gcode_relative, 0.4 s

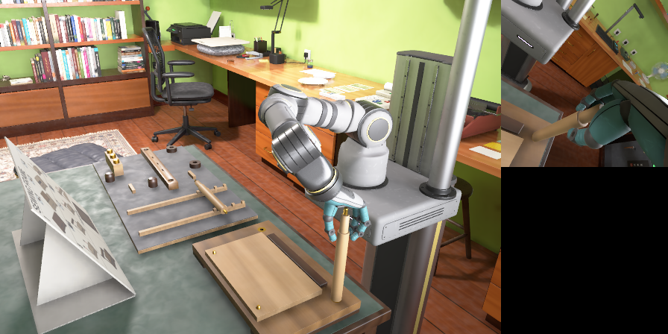R 362 271 186, 0 1 -100, -97 24 0, 25, tips 12 20 104, 20 58 105, 5 58 105. Base. Camera 823 752 620, -44 -80 -42, -88 48 0

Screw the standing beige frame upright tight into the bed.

G91 G1 X-1.2 Y0.6 Z0.0 A0.2 B0.4 C-0.1 S13.6
M100 (thumb) -0.3 3.2 0.0
M100 (index) 0.0 -4.2 0.0
M100 (middle) 0.0 -2.9 0.1
